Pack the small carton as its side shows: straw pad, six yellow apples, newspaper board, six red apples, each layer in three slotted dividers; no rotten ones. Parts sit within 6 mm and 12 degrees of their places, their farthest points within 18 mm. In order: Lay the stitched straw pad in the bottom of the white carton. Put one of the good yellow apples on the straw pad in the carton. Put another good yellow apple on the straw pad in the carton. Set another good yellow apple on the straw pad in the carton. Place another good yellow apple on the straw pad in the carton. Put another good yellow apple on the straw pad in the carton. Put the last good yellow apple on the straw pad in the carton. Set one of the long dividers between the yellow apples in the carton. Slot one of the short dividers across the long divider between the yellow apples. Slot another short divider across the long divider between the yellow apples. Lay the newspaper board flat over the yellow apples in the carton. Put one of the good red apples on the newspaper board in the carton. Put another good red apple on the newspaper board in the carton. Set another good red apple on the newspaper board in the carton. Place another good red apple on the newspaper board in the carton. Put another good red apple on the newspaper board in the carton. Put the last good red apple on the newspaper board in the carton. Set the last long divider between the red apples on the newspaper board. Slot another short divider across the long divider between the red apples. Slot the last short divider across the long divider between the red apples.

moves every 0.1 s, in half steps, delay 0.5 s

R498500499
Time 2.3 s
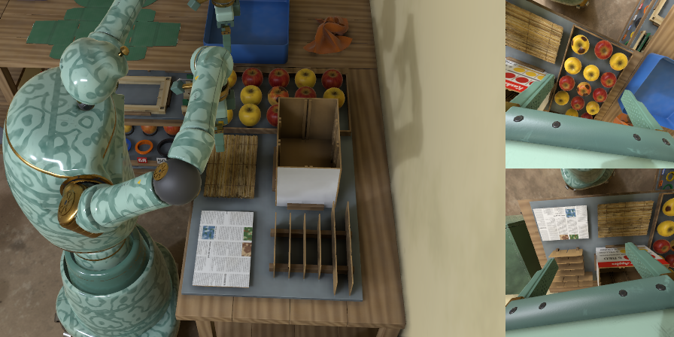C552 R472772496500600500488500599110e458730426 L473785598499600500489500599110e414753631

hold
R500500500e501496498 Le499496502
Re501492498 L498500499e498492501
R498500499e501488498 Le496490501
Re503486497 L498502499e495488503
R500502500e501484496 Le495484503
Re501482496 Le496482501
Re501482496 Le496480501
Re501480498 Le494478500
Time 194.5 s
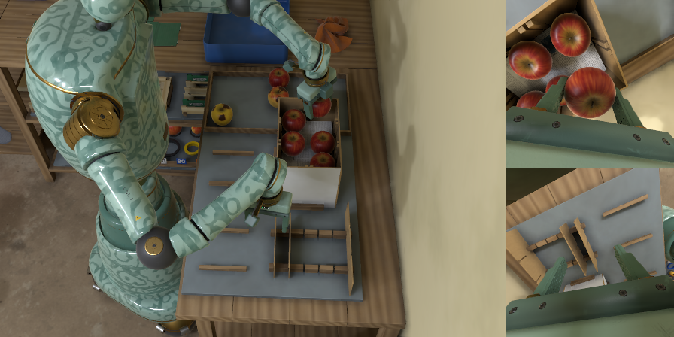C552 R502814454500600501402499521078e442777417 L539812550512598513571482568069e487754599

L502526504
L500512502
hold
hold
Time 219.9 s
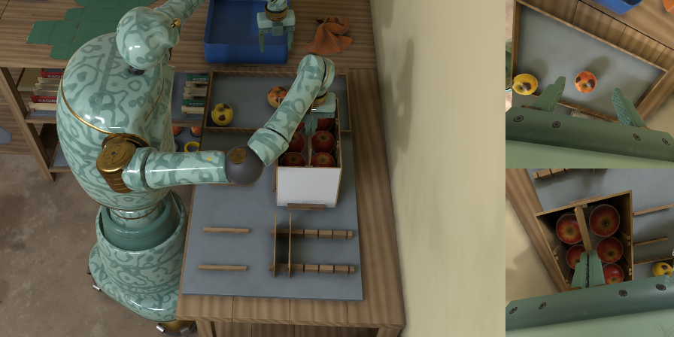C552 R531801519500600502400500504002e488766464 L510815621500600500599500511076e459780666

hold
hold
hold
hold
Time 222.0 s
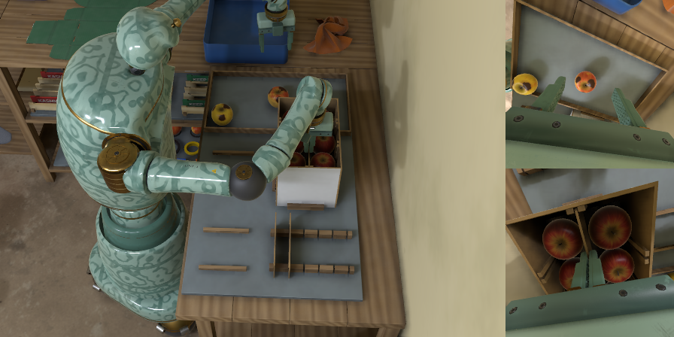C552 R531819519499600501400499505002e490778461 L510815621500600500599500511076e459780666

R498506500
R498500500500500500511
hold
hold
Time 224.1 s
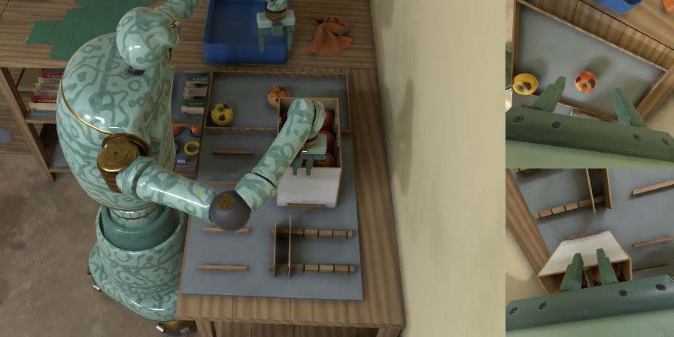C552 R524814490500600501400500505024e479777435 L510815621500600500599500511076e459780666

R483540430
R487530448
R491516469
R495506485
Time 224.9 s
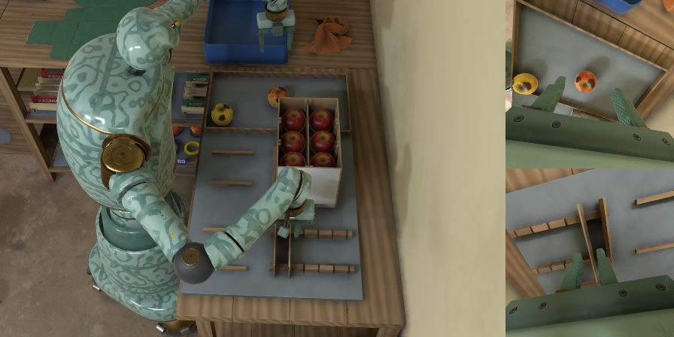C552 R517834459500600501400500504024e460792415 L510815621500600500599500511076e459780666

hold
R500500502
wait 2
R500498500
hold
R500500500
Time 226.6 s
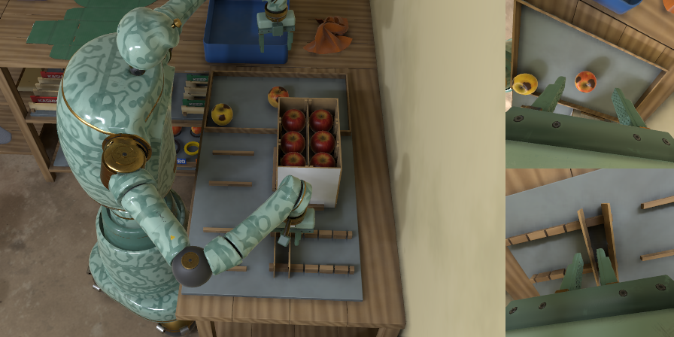C552 R517842459500600501400499505024e459796416 L510815621500600500599500511076e459780666

R500498500500500500476
hold
hold
hold
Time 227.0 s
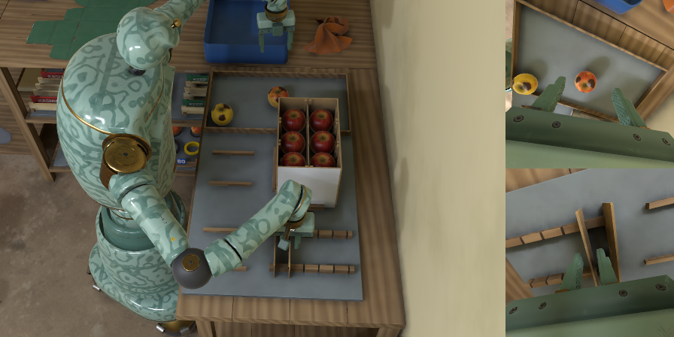C552 R517845459499600501400499505024e459797416 L510815621500600500599500511076e459780666

R498492500
R498480498
R502468500
R506456503500504500500
R519454510500512500500
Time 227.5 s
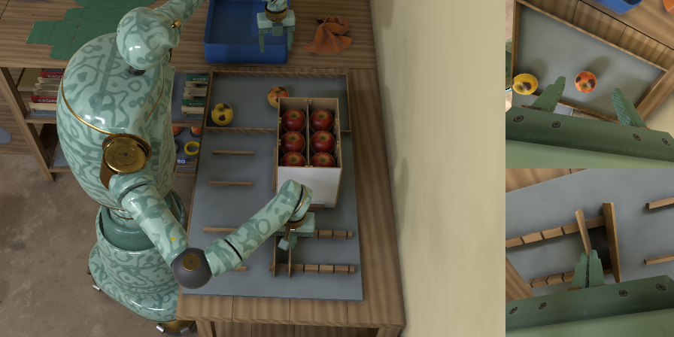C552 R517845459499600501400499505002e459797416 L510815621500600500599500511076e459780666

R542460522500520500500
R561460532500528500500
R570454539498534500500
R570444541498536498500
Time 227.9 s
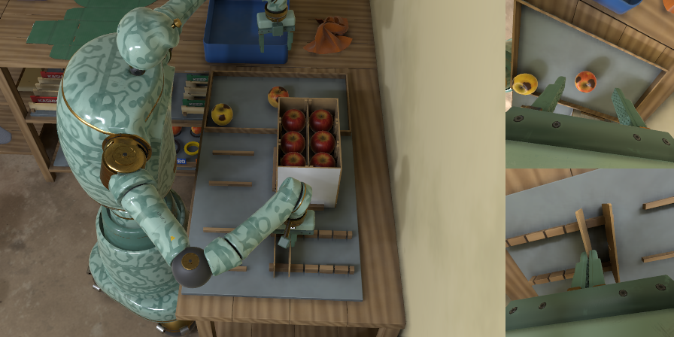C552 R518839459499600501400499505002e460794416 L510815621500600500599500511076e459780666

R566436541498536498500
R558430542500536498500
R552426545500538498500
R541424550500538498500
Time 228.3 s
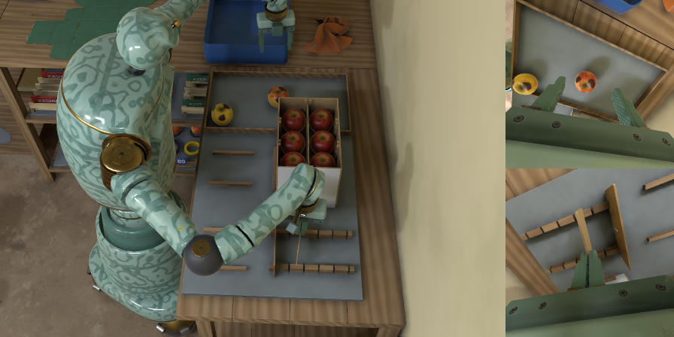C552 R528830464499600502403498523002e471787425 L510815621500600500599500511076e459780666

R531422555498536498500
R520426562498536500500
R509432571500536500500
R496442578500536498500
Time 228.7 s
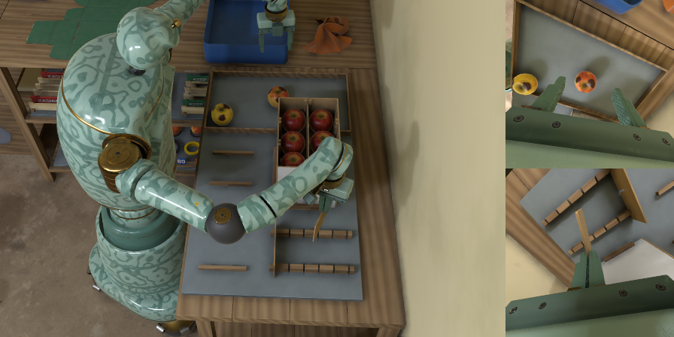C552 R542816473499600501413498549002e482776440 L510815621500600500599500511076e459780666

R486452585500538498500
R477466588500536500500
R473478594500536500500
R468490595500536500500
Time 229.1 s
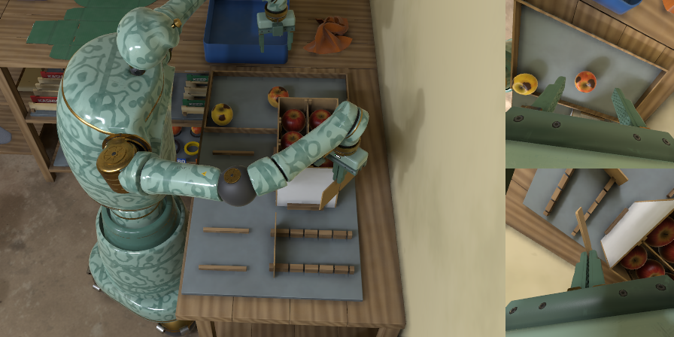C552 R548800486499600501430498571002e486763457 L510815621500600500599500511076e459780666

R465500593502536500500
R463506593502538500500
R463510593500538500500e499500546
R465514587500534500500e501506546
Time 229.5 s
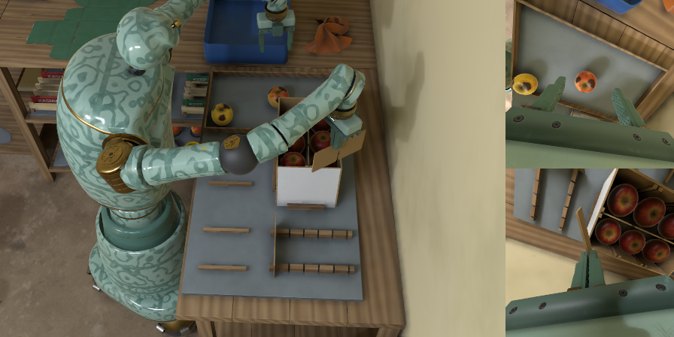C552 R545790505500600501453499588002e486755469 L510815621500600500599500511076e459780666

R468516579502530500500e502506544
R472512562502526500500e501506534
R480508540500518500500e500506524
R490504521500508500500e500504516
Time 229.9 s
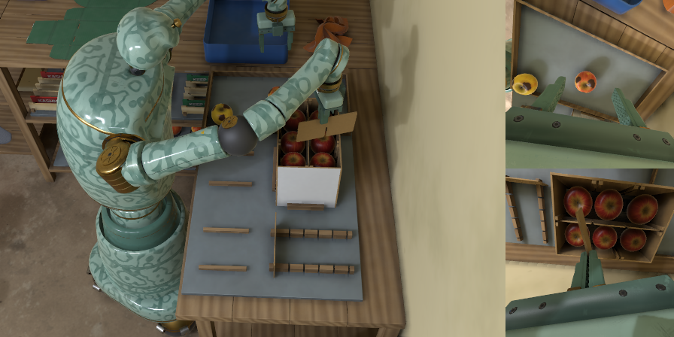C552 R537791526500600501480499598002e485753480 L510815621500600500599500511076e459780666

Re500502504
hold
hold
hold
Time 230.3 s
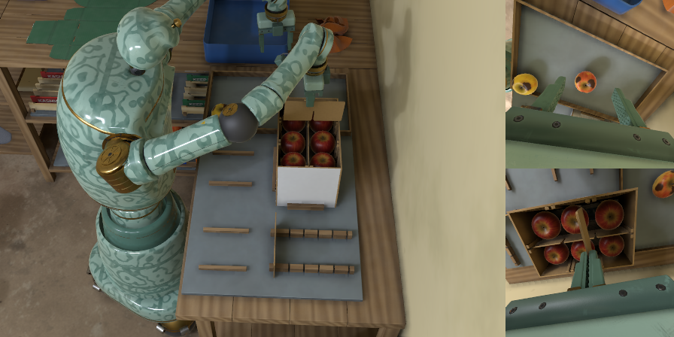C552 R531794542499600501502499600002e485754488 L510815621500600500599500511076e459780666

hold
hold
R498502500500502498500
R496504500500502496500
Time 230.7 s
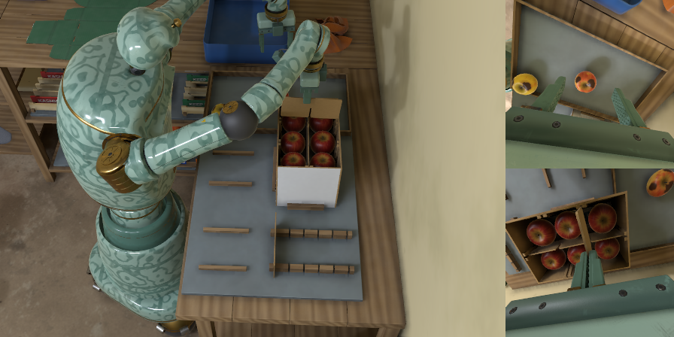C552 R530795544499600501504499600002e485754488 L510815621500600500599500511076e459780666

R494506499501500494500
R494508499501500494500
R494510499
R498510500
R500510500
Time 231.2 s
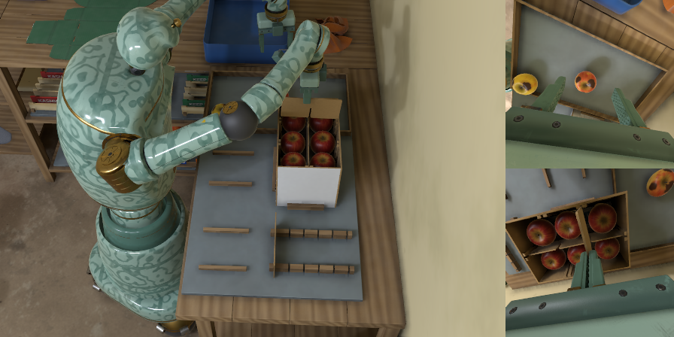C552 R530795544500600501504499600002e485754487 L510815621500600500599500511076e459780666

R498510500
R498510500
R498510500
R498510500
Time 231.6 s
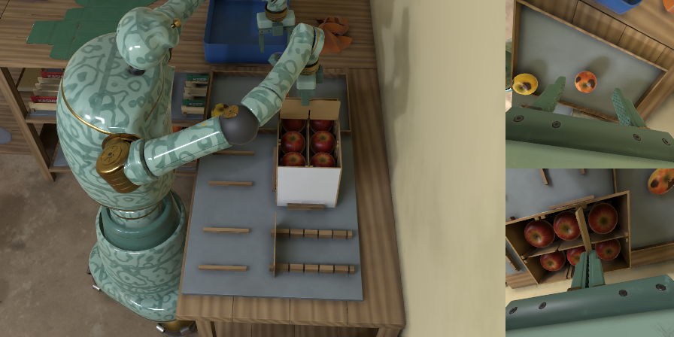C552 R529797544503600502505498600002e486755485 L510815621500600500599500511076e459780666

R500506500
hold
hold
R498510500
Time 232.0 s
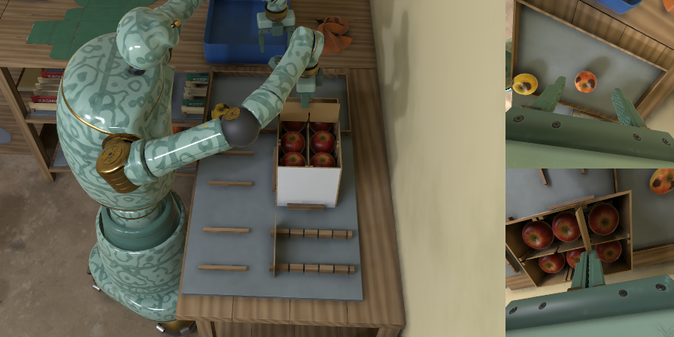C552 R529800544503600501505498600002e487756484 L510815621500600500599500511076e459780666

R498522500
R498540500
R498556500
R500562500500500500500
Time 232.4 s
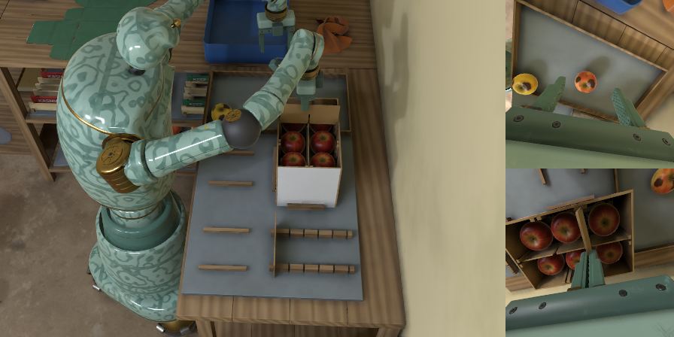C552 R529801544503600501505498600002e487756484 L510815621500600500599500511076e459780666

R500562500
R500548500
R500536500
R500526500
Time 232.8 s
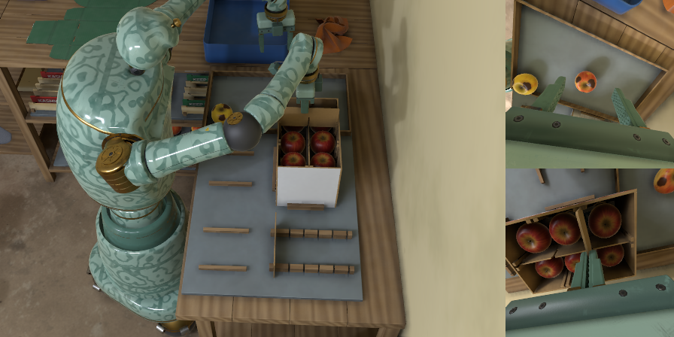C552 R529807544504600501505499600002e488760482 L510815621500600500599500511076e459780666

R500520500
R500520500
hold
hold
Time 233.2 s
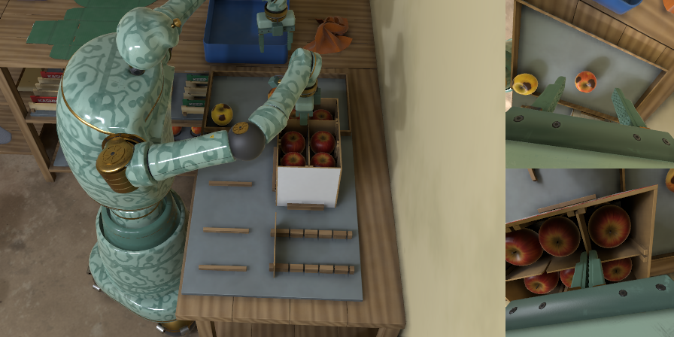C552 R529818544503600501505498600002e490766481 L510815621500600500599500511076e459780666

hold
hold
R500510500
R500502500500500502511
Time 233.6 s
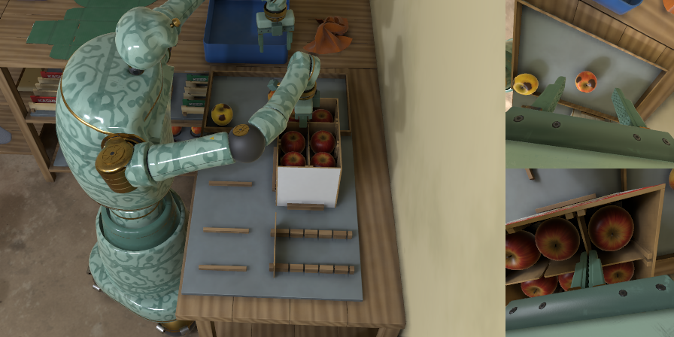C552 R529819544504600501505498600002e490766481 L510815621500600500599500511076e459780666

R500500500
hold
hold
R498496500
R500486500
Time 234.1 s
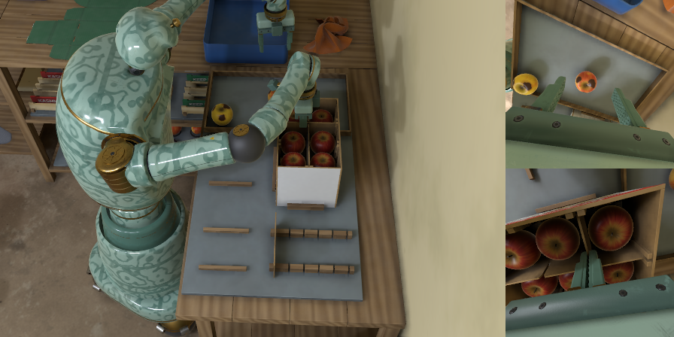C552 R529819544504600501505499600002e490766481 L510815621500600500599500511076e459780666

R500474500500500500511
R496466496500496500500
R493464485500492500500
R487476467500482500500
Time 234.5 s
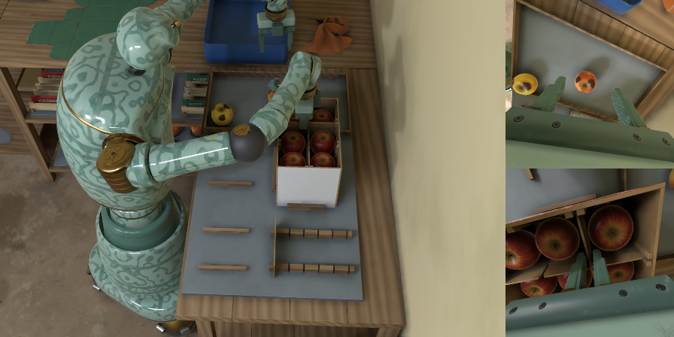C552 R529819544504600501505499600013e490766481 L510815621500600500599500511076e459780666

R481490446498474500500
R478500434498468500500
R475502427498464502500
R475500425498464502500e491518425
